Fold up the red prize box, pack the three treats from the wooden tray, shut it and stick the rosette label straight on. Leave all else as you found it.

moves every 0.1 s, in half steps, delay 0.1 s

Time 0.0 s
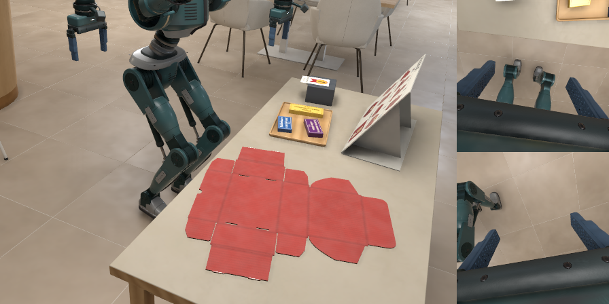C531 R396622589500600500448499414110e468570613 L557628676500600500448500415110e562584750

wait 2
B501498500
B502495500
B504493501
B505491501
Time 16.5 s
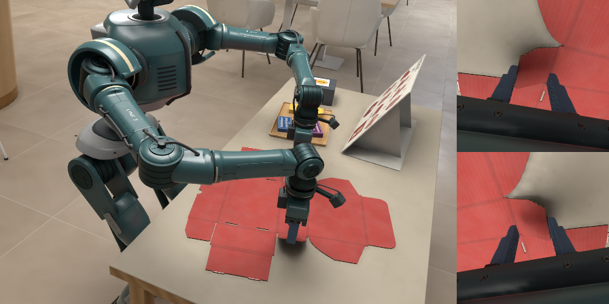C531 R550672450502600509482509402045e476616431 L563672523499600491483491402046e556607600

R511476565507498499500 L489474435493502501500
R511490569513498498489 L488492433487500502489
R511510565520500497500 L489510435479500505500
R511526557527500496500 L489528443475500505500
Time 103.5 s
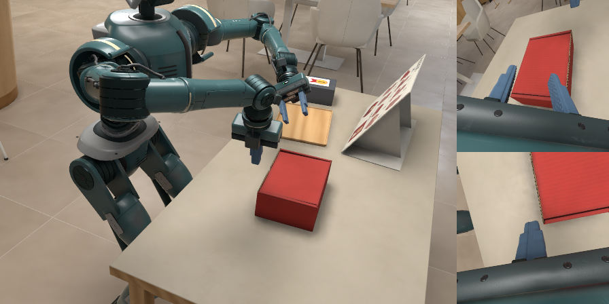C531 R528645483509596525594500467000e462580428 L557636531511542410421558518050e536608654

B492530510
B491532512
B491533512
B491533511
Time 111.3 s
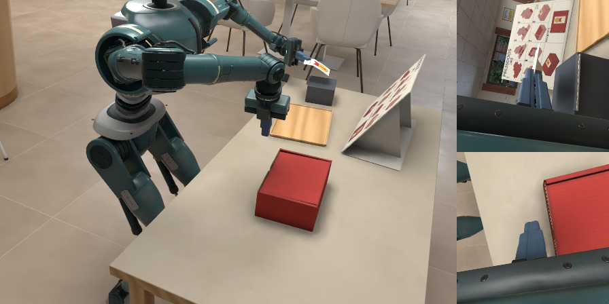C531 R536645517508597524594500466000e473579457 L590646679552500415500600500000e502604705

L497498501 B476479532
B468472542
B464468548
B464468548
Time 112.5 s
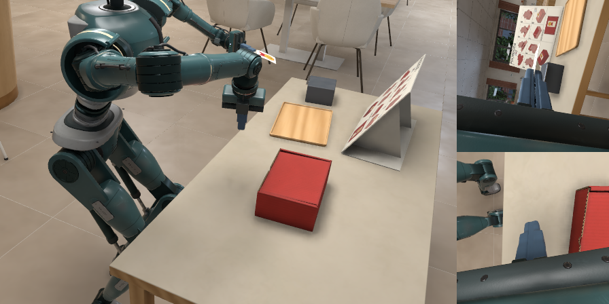C531 R519645524503597526599500488000e472579452 L536645695570500428500600500000e445605700

hold
R500500500
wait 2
R528500467500504500500 L504500454499502502500
R557500438500508500500 L507500409501504503500
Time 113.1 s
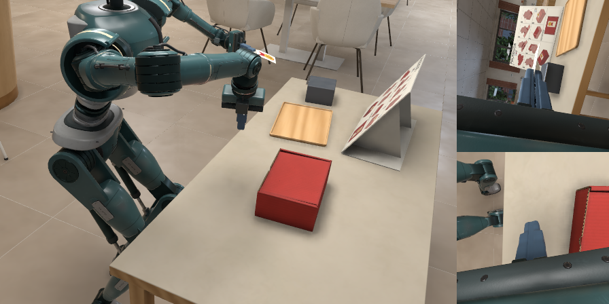C531 R521645522503597526599500487000e471580451 L536645692569500428500600500000e443604700

R570500422500510500500 L507500387501506503500
R569500423500510500500 L507500388501506503500
R569500423500512500500 L507502388501504503500
R569500421500512500500 L507500388501504503500
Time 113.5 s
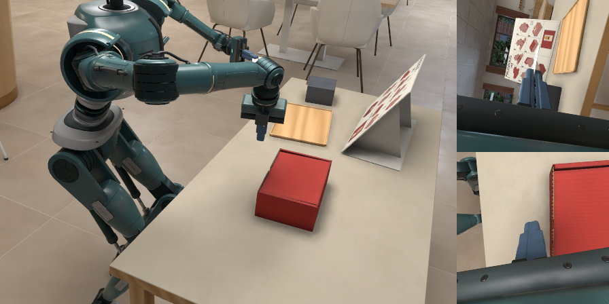C531 R536645505505596526598501480000e471583450 L538645668567502425498600501000e439603700

R568500423498510499500 L508500389500506504500
R569500423498510499500 L508502389501506503500
R569502423498510499500 L508502389501506503500
R569502423498510499500 L507502388501506503500
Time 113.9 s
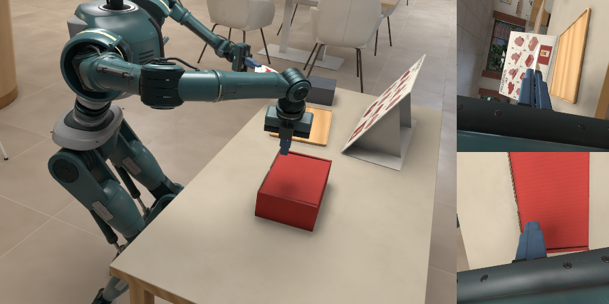C531 R548645490506597525596501473000e474585451 L539645647564503423496600501000e441603700

R569500423500512500500 L507500388501506503500
R566500431501510498500 L506500390501506503500
R541500456499506497500 L507500391501506503500
R516502483 L508502389500506504500
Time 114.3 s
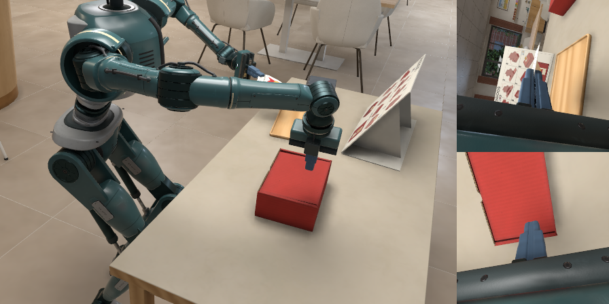C531 R562645474509596525594500466000e482590459 L541645620560505420494600502000e453605699

L507502388500506504500e576504484
L505500387503504504500e581504475
L507500388504504502500e579512469
L506502390501506503500e580520463
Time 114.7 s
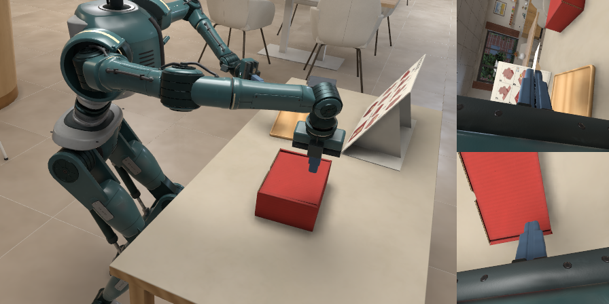C531 R562645474509597524594500466000e482590459 L543645596557507418492600503000e469607693

L508500389501506503500
L508498389501506503500
L507500388501506503500
L507500391501504503500
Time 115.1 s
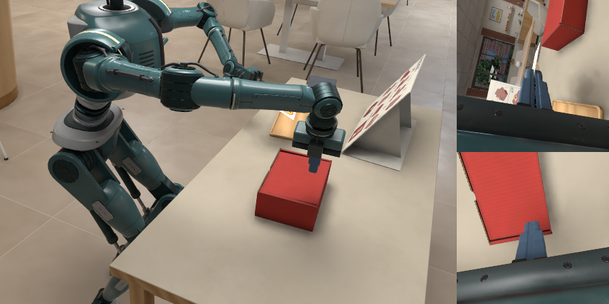C531 R562645474509597524594500466000e482590459 L544645573553508416490599503000e487611682

L507500391501504503500
R500500500 L509500392501504503500
L510502390501504503500
L510500390501504503500
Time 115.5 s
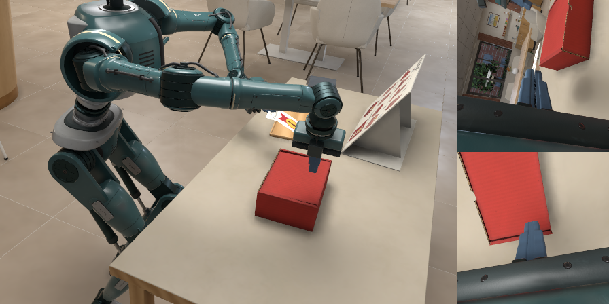C531 R562645474509597524594500466000e482590459 L546645549550510414488599504000e503611664

L507500391501504503500
L507500391501504503500
L507500391501504503500
L510498390501504503500
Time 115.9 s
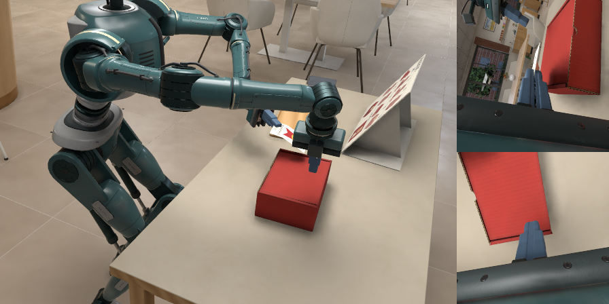C531 R562645474509597524594500466000e482590459 L547646526547511413486599505000e513609642

L510498390501506503500
L508502394501506503500
L507520404
L507534422499502502500
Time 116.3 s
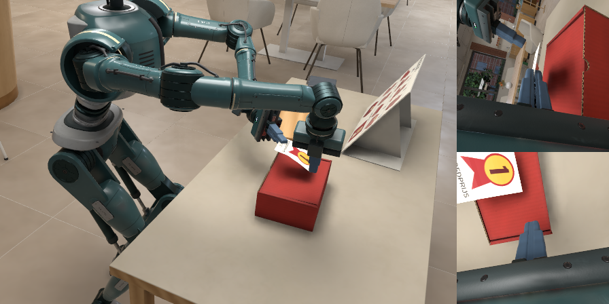C531 R562645474509597524594500466000e482590459 L549647503544512411485599506000e516611620

L504528457
L502512488
hold
hold
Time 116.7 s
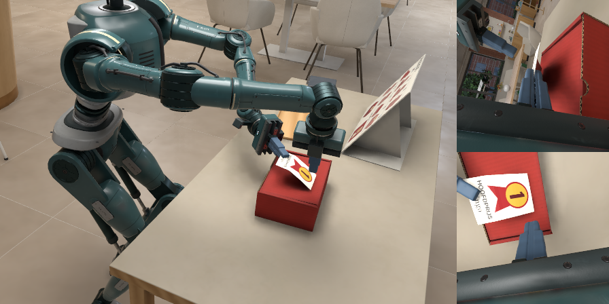C531 R562645474509597524594500466000e482590459 L549650497543512411484599506000e515615615

hold
L502500501
hold
L504500502
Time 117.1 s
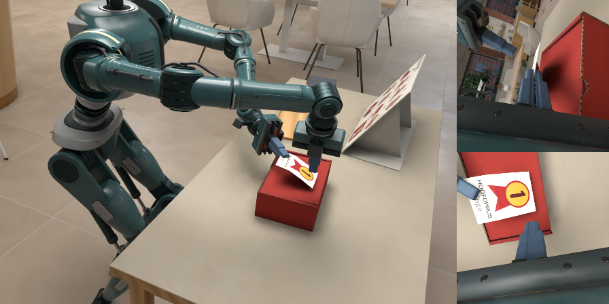C531 R562645474509597524594500466000e482590459 L549650497543512411484599506000e515615615

hold
L502500501
hold
hold
R512522533486500506500 L501514498
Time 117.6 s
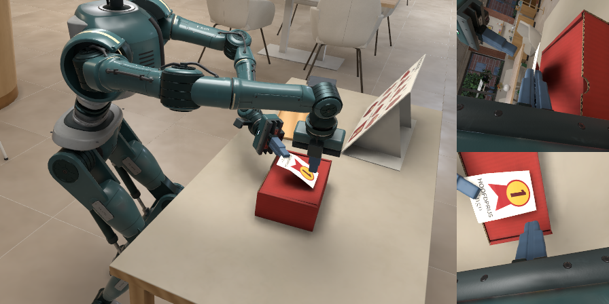C531 R562645474509597524594500466000e482590459 L550650498543512411484599506000e515615615

R521544563474500511500 L502528496500498500500e493530496
R524558571472498510500 L500536500
R519560550478500507500 L496530503
R510562528487500504500 L493530501
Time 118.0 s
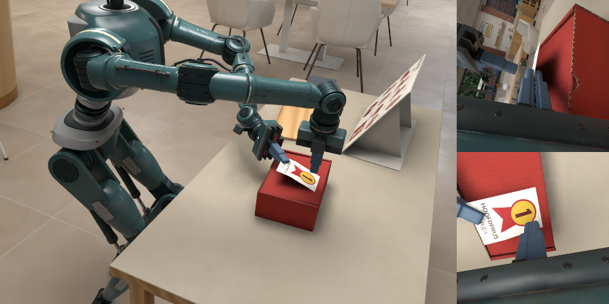C531 R567656486502600507594500466000e492592472 L550657497544512411484599506000e513621614

R504558509 L495528502
R500546500 L496518503
R498530499
R500516500
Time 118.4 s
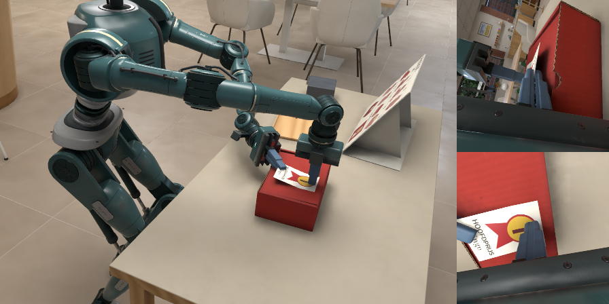C531 R567664487502600505594500466000e493596474 L549660498544512411484599506000e512624614

hold
hold
L500498500501500503510
L500494500501500503509
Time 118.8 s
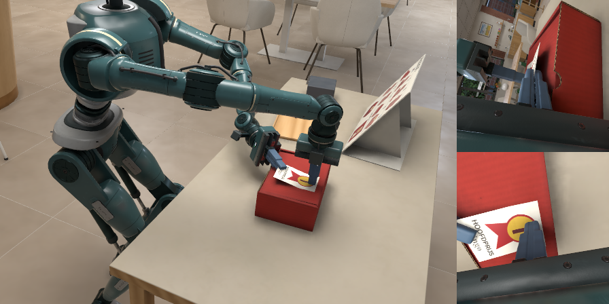C531 R567664487502600504594500466000e493596474 L549660498544512411484598506001e512624614

hold
L497498505
L491496522
L482492538500500500513
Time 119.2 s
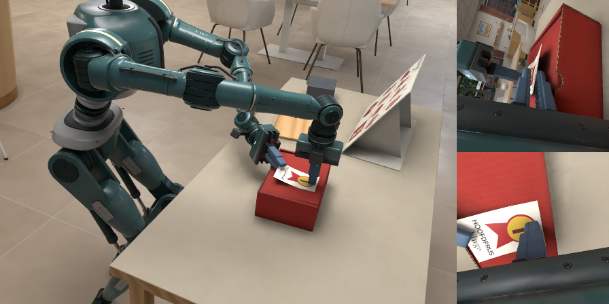C531 R567664487502600504594500466000e493596474 L548659500544513411483598506009e513622616

L478486551
R500514500502500501513 L477478558500500500522
R500500500 L478476556
R495488502 L479474552500500500521
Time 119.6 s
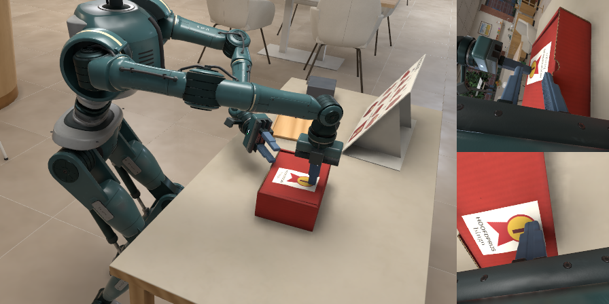C531 R567664487502600504594500466006e493596474 L542655511544513411483598506037e514616628

R470484509e476466467 L479474552
R445486519e465458450 L478472554500500500520
R453502516 L478472554
R481516506 L478474554500502500520
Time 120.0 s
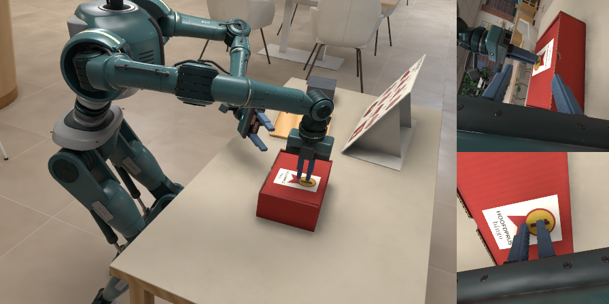C531 R559662490502600505594500466013e488590467 L538649523544513411484598506066e514610639

R497518501 L479474552e485484560
R500512500 L481474549
R500496500 L486484531
R494486503
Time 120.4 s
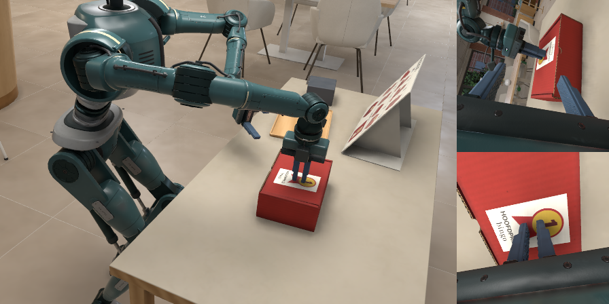C531 R559664490502600505594500466013e488591467 L534644533544513411484598506080e511606650

R460484515
R428492526
R441506519
R477516506
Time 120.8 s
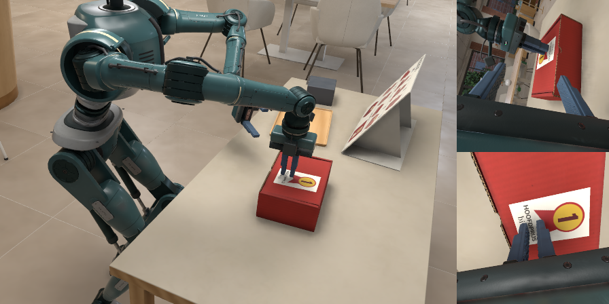C531 R549663494502600505594500466013e483587460 L534644532543513411484598506080e511607650

R500518500500500500500
R502514501
hold
R500506500
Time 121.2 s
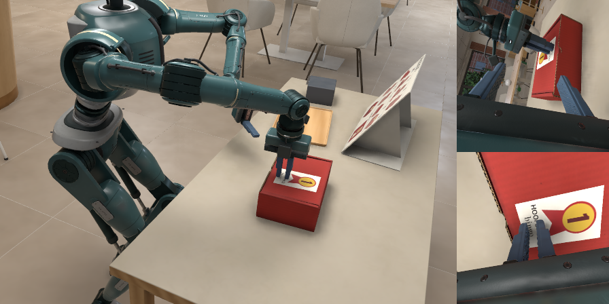C531 R549665494502600505594499466013e483588460 L534644532543513411484598506080e511607650

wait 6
R500510500
R498504499502500501510
R497464492
R493420478503500499524
R486414454506500497500
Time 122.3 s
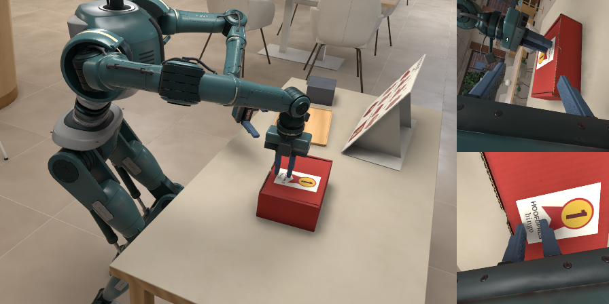C531 R548657492503600506594499466031e480585458 L534644532543513411484598506080e511607650

R475442431511498497520
R474464416513500498500
R473466414513500496519
R473466414513500496500
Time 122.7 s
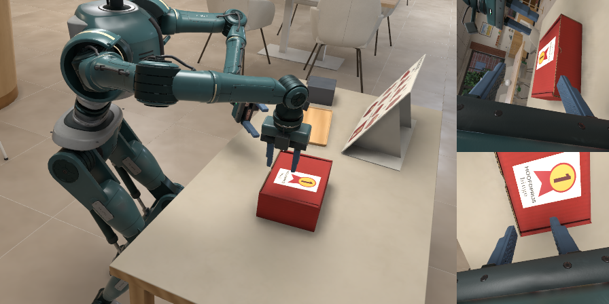C531 R542647476506599514594500466060e468584447 L534644532543513411484598506080e511607650

R473468414513500498520
R473468414511500497500
R476468420511500497500e456502477
R484480449508500497500
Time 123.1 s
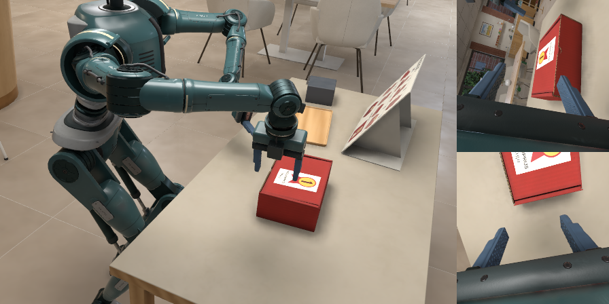C531 R537640458508597523594500466080e457586440 L534644532543513411484598506080e511607650

hold
R500500500
hold
L498500499
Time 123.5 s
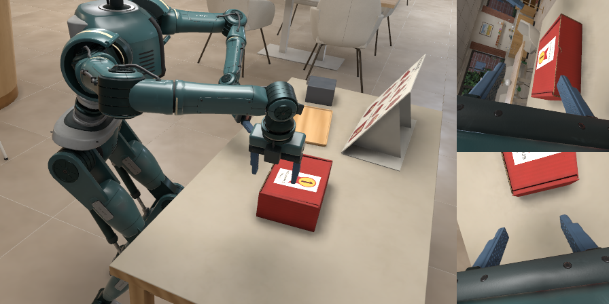C531 R536639456509596525594500466080e456586440 L534644533543513411484598506080e511607650

hold
hold
hold
hold
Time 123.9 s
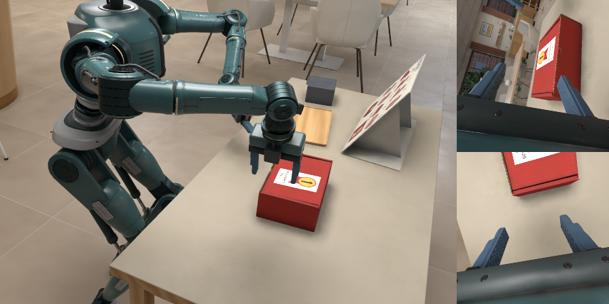C531 R536639456509597525594500466080e456586440 L534644532543513411484598506080e511607650

hold
hold
hold
hold
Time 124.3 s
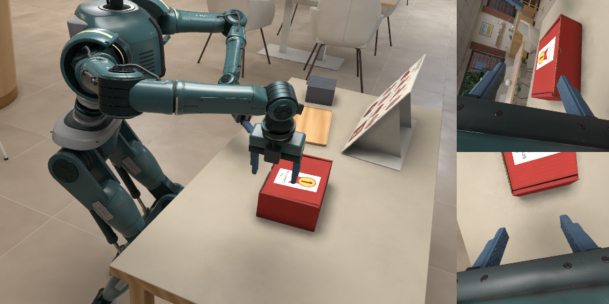C531 R536639456509597525594500466080e456586440 L534644532543513411484598506080e511607650

done
